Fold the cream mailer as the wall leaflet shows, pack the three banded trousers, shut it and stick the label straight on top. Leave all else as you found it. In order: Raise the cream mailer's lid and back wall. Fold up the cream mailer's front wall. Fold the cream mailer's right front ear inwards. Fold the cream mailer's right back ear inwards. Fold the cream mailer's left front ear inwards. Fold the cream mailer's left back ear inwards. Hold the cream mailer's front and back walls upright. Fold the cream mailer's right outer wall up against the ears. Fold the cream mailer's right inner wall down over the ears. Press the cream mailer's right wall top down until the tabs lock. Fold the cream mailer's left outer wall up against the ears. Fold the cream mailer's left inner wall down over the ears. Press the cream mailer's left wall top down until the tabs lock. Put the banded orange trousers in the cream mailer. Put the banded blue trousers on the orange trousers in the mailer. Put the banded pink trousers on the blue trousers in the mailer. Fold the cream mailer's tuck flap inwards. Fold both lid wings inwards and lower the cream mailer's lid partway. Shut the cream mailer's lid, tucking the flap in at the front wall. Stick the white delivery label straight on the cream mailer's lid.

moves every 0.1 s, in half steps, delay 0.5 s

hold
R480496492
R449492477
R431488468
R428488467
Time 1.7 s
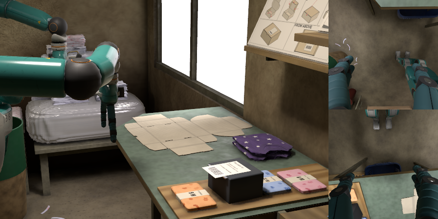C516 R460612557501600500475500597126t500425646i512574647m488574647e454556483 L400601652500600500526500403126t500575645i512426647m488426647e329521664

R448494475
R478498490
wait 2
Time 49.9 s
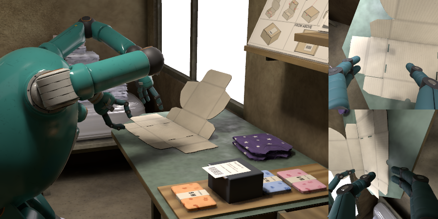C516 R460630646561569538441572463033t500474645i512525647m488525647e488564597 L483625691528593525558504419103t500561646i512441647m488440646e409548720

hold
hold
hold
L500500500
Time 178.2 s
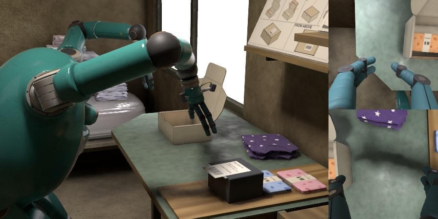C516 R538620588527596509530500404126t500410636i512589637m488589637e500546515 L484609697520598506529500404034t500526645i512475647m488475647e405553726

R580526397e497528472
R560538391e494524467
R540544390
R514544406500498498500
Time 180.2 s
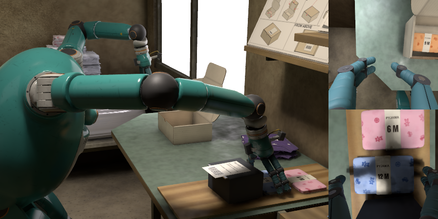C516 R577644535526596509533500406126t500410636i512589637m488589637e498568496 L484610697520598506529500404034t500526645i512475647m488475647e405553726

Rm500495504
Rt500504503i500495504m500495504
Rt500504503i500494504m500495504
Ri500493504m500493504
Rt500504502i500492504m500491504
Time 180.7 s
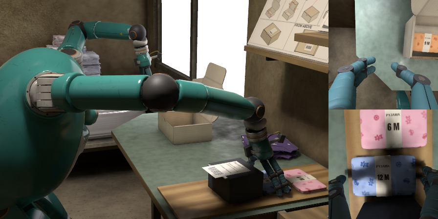C516 R577644535526596509533500406126t500413638i512586639m488586639e498568496 L484610697520598506529500404034t500526645i512475647m488475647e405553726

Rt500504502i500493503m500491504
Rt500504502i500494502m500492504
Rt500498499i500499500m500494503
R500504502502500500500m500493504
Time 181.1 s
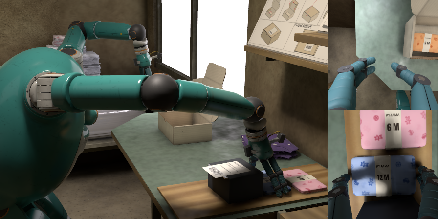C516 R577644535527596509533500405126t500419642i512579644m488583642e498568496 L484610697520598506529500404034t500526645i512475647m488475647e405553726

Ri500501500
Rm500492503
Ri500501500m500490503
hold
R498504502m500493503
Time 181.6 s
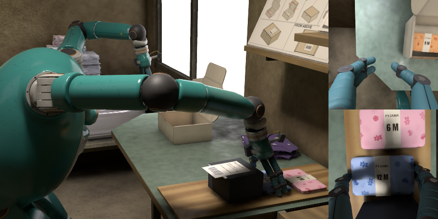C516 R577644535527596509533499405126t500419642i512576645m488581643e498568496 L484610697520598506529500404034t500526645i512475647m488475647e405553726

Rm500495503
hold
Rm500494503
Rm500492503
Rm500491503
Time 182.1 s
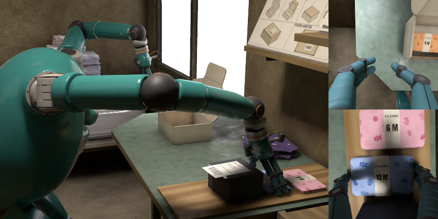C516 R577644535527596508532499405126t500418642i512577645m488579644e498567496 L484610697520598506529500404034t500526645i512475647m488475647e405553726

Rm500492503
Rm500493503
Rm500494503
hold
Rt500503502i500498501m500498501
Rt500506503i500495502m500495502
Rt500510504i500492503m500492503
R500502500t500510504i500491503m500489504
R500490500i500491503
R500476502i500490504
R500466502m500494502
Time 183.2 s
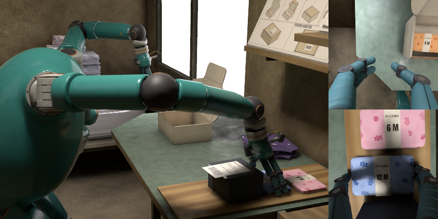C516 R577644535527596508533499405126t500420643i512577645m488580644e498567496 L484610697520598506529500404034t500526645i512475647m488475647e405553726

R500464500i500492503m500496502
R500478500
Rt500511504i500489502m500493503
hold
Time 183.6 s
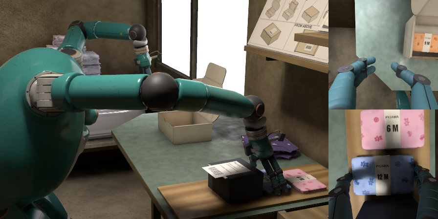C516 R577641535527596509533500405126t500423644i512574646m488575646e498566496 L484610697520598506529500404034t500526645i512475647m488475647e405553726

hold
R501478524
R498456553
R487444580e511464537
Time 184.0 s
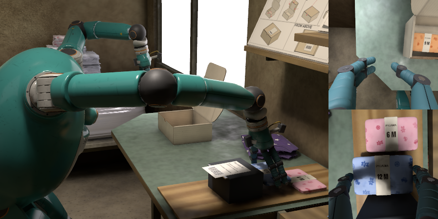C516 R577637535527596509533500405126t500424645i512572647m488573647e497564495 L484610697520598506529500404034t500526645i512475647m488475647e405553726

R473446595
R454452600498502500500i500491502
R438464600
R425476596
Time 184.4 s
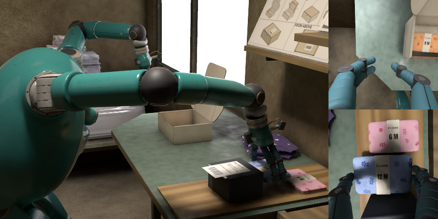C516 R577632541527596510533500405126t500427646i512570647m488571647e498562498 L484610697520598506529500404034t500526645i512475647m488475647e405553726

R416488592 L500500500
R407494579500502502500e498472523
R398498573e496468523
R397500571500502500500t500507502i500492502m500497500
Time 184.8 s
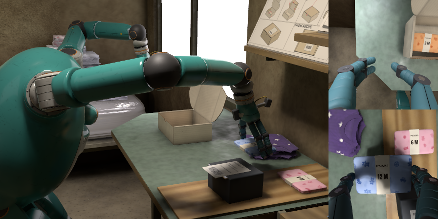C516 R568622562527596509532499405125t500428646i512569647m488570648e500554505 L484610697520598506529500404034t500526645i512475647m488475647e405553726

R403500576500502500500
R422500592500502502500
R443498609t500507501i500490502
R457498616e507492609
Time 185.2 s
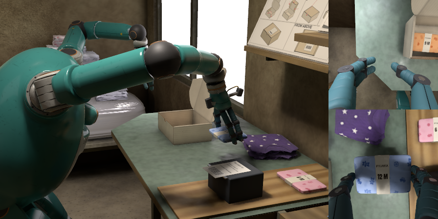C516 R547620581527596509531500405123t500428646i512568647m488569648e499548511 L484610697520598506529500404034t500526645i512475647m488475647e405553726

R459496618
R462496619t500507502i500490502m500496501
R465498617
R471498605
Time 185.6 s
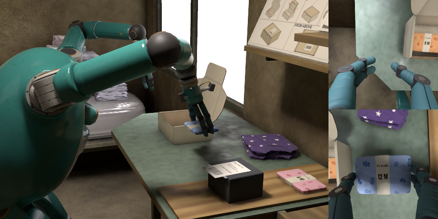C516 R529620604527596508529500404121t500430646i512567647m488568647e501545525 L484610697520598506529500404034t500526645i512475647m488475647e405553726

R473502595
R476508586
R480516577
R489530557t500508502i500490502m500498500
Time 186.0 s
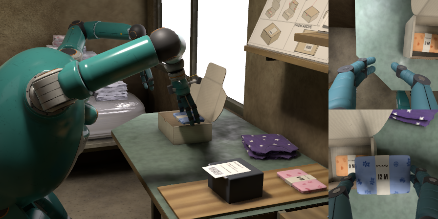C516 R522619627527596508529500404120t500430646i512566647m488567648e500546550 L484610697520598506529500404034t500526645i512475647m488475647e405553726

R495544538
R506554521
R514558511
R515554505
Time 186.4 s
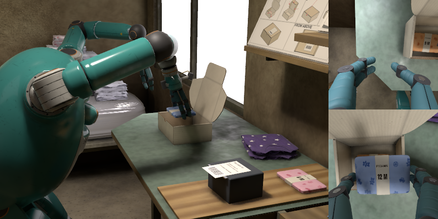C516 R516621646527596508529500404119t500430646i512566647m488567648e494551569 L484610697520598506529500404034t500526645i512475647m488475647e405553726

R511548504
R506540501t500507501i500489502m500497500
R504530501
R502516500
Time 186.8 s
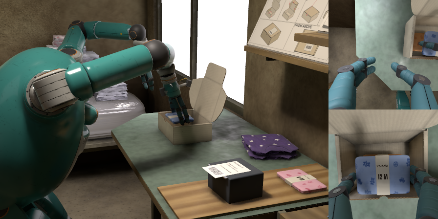C516 R517632652527596508529500404117t500431647i512565647m488566647e493559575 L484610697520598506529500404034t500526645i512475647m488475647e405553726

R500506500t500506501i500492501
Rt500502501i500497501m500499501
Rt500499500i500501500m500501500
Rt500498500i500503500m500502500
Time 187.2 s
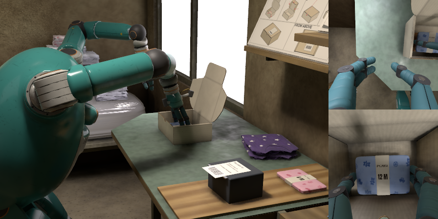C516 R519641653527596508530500404116t500432646i512565647m488566647e493565577 L484610697520598506529500404034t500526645i512475647m488475647e405553726

Rt500497500i500503500m500504500
Rt500496500i500504500m500505500
Rt500489496i500512496m500514496
Rt500489495i500512495m500517493
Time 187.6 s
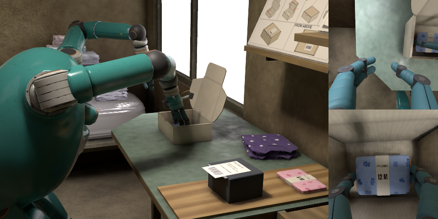C516 R519641653527596508530500404118t500431646i512566647m488566647e493565577 L484610697520598506529500404034t500526645i512475647m488475647e405553726

Rm500516492
Ri500505498m500509495
Rm500500499
Rm500497502
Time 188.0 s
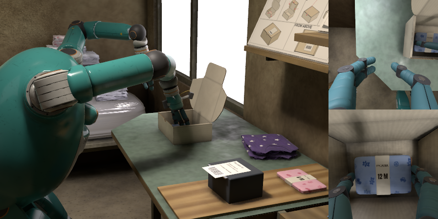C516 R519641653527596508530500404126t500423644i512575645m488575646e493565577 L484610697520598506529500404034t500526645i512475647m488475647e405553726

Rm500496502
Rm500498501
hold
hold
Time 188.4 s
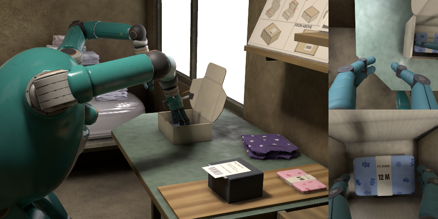C516 R519642653527596508530500404126t500417641i512582642m488586640e493565577 L484610697520598506529500404034t500526645i512475647m488475647e405553726

R496468499
R491434496e498454490
R485412485e498432480
R482408469t500498499i500502498m500502499e503430461
R498430435
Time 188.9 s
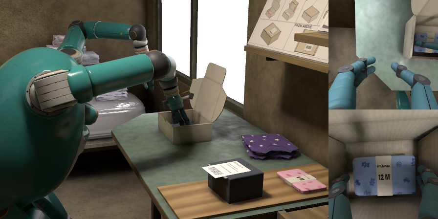C516 R519641653527596508530500404126t500417641i512582642m488582642e493565577 L484610697520598506529500404034t500526645i512475647m488475647e405553726

R516462405t500497498i500504498m500503498
R523486398501502494500i500503498
R525498399503502485500t500497498i500503498m500503498
R530504392504500481500t500497498i500502498m500503498
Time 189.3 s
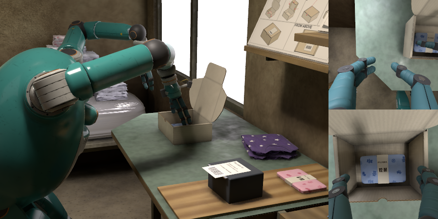C516 R516624649527596509530500404126t500416641i512582642m488582642e493552572 L484610697520598506529500404034t500526645i512475647m488475647e405553726

R536504379506500478500t500497498i500503498m500504498
R541504372504500481500t500498498i500503498m500503498e499482376
R547504373503500485500e491492380
R557502381502500491500t500499499i500501499e485502381
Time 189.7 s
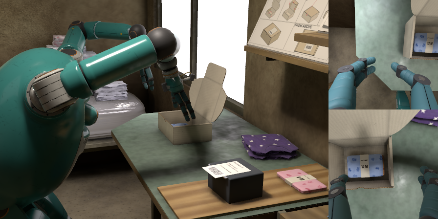C516 R520619628533594510529500404126t500413639i512585640m488585640e499544551 L484610697520598506529500404034t500526645i512475647m488475647e405553726

R570504389e484516393
R592502407500498500500e485518421
R610504424
R617502433500498498500
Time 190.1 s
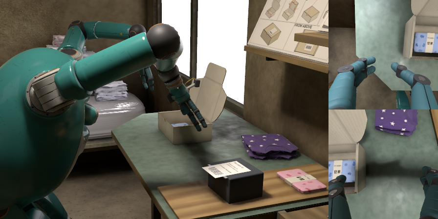C516 R530619601546587514529500404126t500411636i512588638m488589638e499541524 L484610697520598506529500404034t500526645i512475647m488475647e405553726

R620506434
R621514440500498500500
R619524442e519538515
R615532441
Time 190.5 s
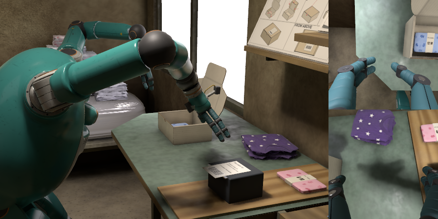C516 R549620580547587515530501405126t500410636i512589637m488589637e496545506 L484610697520598506529500404034t500526645i512475647m488475647e405553726

R608538435
R590538420500498498500
R574530406
R550522409
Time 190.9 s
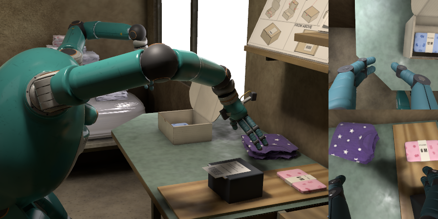C516 R575624566546587516531501405126t500410636i512589637m488589637e499553505 L484610697520598506529500404034t500526645i512475647m488475647e405553726

R531516427
R516506458
hold
hold
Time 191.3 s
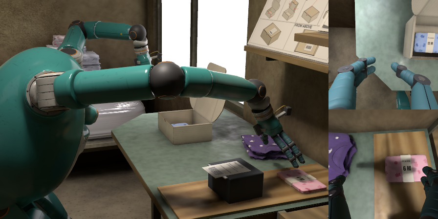C516 R596631548546587516532500405126t500410636i512589637m488589637e503565507 L484610697520598506529500404034t500526645i512475647m488475647e405553726

R500500502
hold
R502504500
R510518498
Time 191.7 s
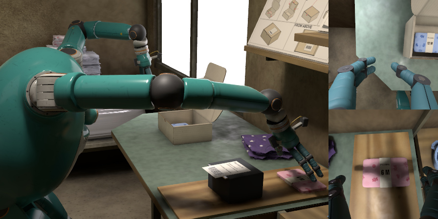C516 R600633538547587516532500405126t500410636i512589637m488589637e503570506 L484610697520598506529500404034t500526645i512475647m488475647e405553726

R516534497502502500500
R514538497
R508534498
R502528500
R500524500
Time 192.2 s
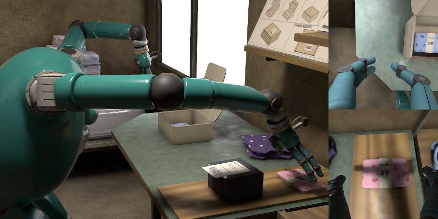C516 R600634538547587516532500405126t500410636i512589637m488589637e503571507 L484610697520598506529500404034t500526645i512475647m488475647e405553726

R500514500
hold
hold
R500500500t500504503i500496503m500495503
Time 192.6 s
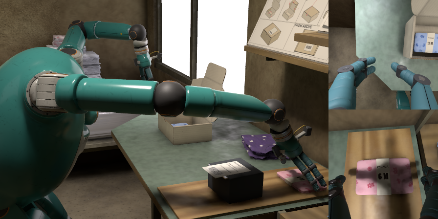C516 R603641537547587516532501405126t500410636i512589637m488589637e504577510 L484610697520598506529500404034t500526645i512475647m488475647e405553726

Rt500505504m500494504
Ri500495504
Rt500505503i500495503m500495503
Rt500506504i500495504m500494504
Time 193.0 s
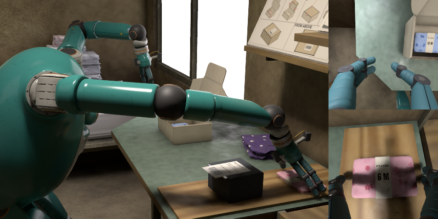C516 R603644537547587516532500405126t500410636i512589637m488589637e504578511 L484610697520598506529500404034t500526645i512475647m488475647e405553726

R500502500500500500500t500506503i500494503
Ri500495503m500494503
Rt500504502i500493503m500492504
Rt500502501
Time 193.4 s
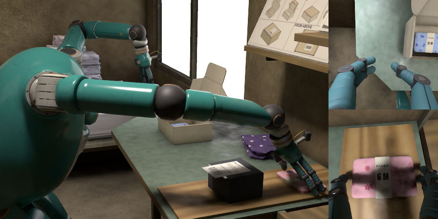C516 R603644537547587516531500405126t500415640i512584641m488585640e505578511 L484610697520598506529500404034t500526645i512475647m488475647e405553726

Ri500496502
Rt500497498i500501499
hold
Rm500494504
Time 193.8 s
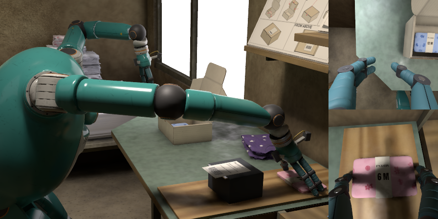C516 R603644537547587515531499405126t500421643i512577645m488583642e505577511 L484610697520598506529500404034t500526645i512475647m488475647e405553726

Rt500500501i500502499m500498501
Rt500505503i500499501m500496502
Rt500509504i500495502m500492503
Rt500511504i500493503m500490504
Rt500508503
R500502502i500493503m500491504
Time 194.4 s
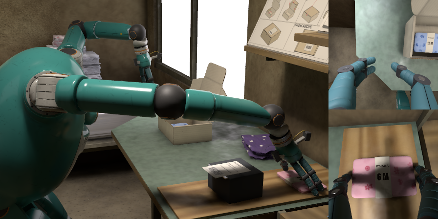C516 R603643537547587515531499405126t500418642i512578644m488583643e505577511 L484610697520598506529500404034t500526645i512475647m488475647e405553726

R500490502t500505502i500492503
R499476504m500491504
R499464504t500505502i500492503
R500464498t500509504i500491504m500493503
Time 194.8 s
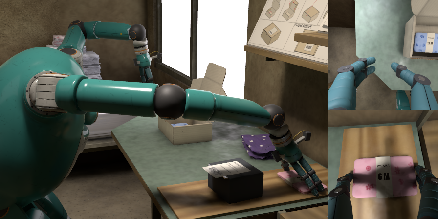C516 R603643537548587515531499405126t500425645i512577644m488581643e505577511 L484610697520598506529500404034t500526645i512475647m488475647e405553726

R502478498
R500492500
hold
hold
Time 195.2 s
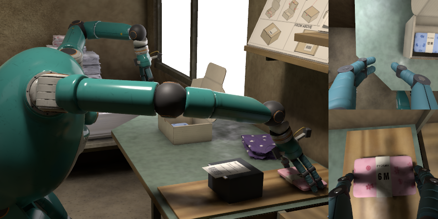C516 R603639538547587516532500405126t500425645i512575646m488577645e504575510 L484610697520598506529500404034t500526645i512475647m488475647e405553726

R487490527t500510503i500492503
R472480556
R456470578e493446495
R441466585t500507502i500491502m500495502e491440496
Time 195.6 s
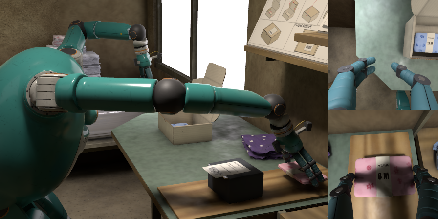C516 R603636537547587516531500405126t500426646i512573647m488575646e504573509 L484610697520598506529500404034t500526645i512475647m488475647e405553726

R426462581
R414460572
R404466561498502502500
R396470554
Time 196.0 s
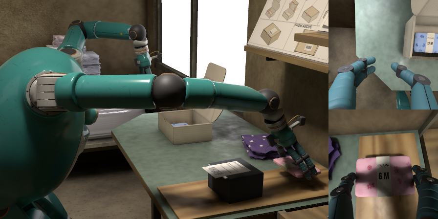C516 R597632548548587516531500405126t500429647i512572647m488575646e503566508 L484610697520598506529500404034t500526645i512475647m488475647e405553726

R394478553t500507501
R394486553
R392492555e489466508
R392496555500502502500t500507501i500491502m500496501
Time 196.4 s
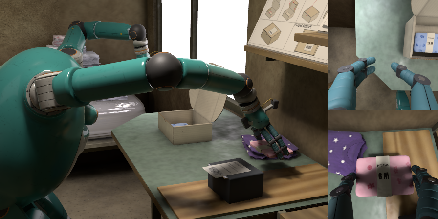C516 R579624564548586515531500405125t500430647i512571647m488573647e500554506 L484610697520598506529500404034t500526645i512475647m488475647e405553726

R393498559
R401498566
R420498583t500508502m500497501e514484573
R442498601e517486597
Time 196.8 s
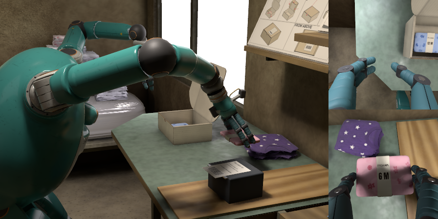C516 R556620576548586515531500405123t500431647i512570647m488572647e496545504 L484610697520598506529500404034t500526645i512475647m488475647e405553726

R458498612e513490612
R467496614
R469496616500500500500t500508502i500491502
R469496616
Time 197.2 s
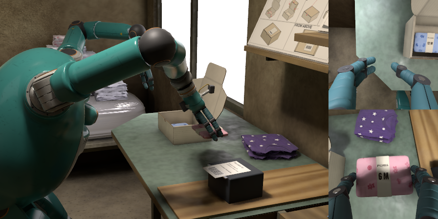C516 R535620591548587515530500405121t500432646i512569647m488571647e497541514 L484609697520598506529500404034t500526645i512475647m488475647e405553726

R470498610
R475500601
R477504592e478514588
R477510582
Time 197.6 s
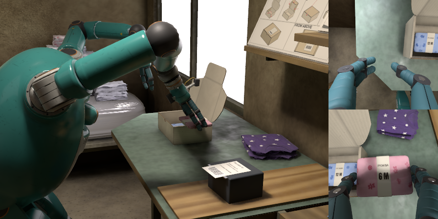C516 R527619616547587515529500404120t500433647i512568648m488570647e499541539 L484610697520598506529500404034t500526645i512475647m488475647e405553726

R481518571
R486528556
R497540535
R504550520
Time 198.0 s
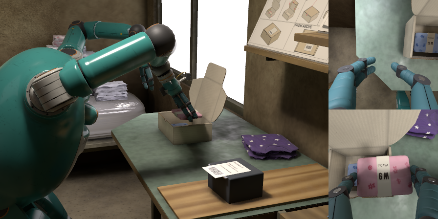C516 R521619639547587514529500404119t500433647i512568648m488570647e496544560 L484610697520598506529500404034t500526645i512475647m488475647e405553726

R506550509
R505546503
R504538501
R502530500
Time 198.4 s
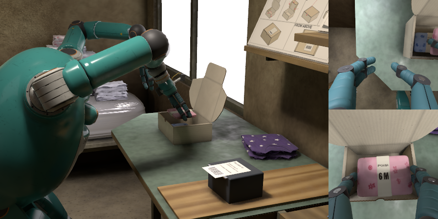C516 R518625651547587514529500404118t500433647i512568648m488570647e492550573 L484610697520598506529500404034t500526645i512475647m488475647e405553726

R502516500t500507501i500491502m500497500
R500506500500502500500t500505501i500493501m500498500
Rt500501500i500498500m500499500
Rt500499500i500501500m500501500
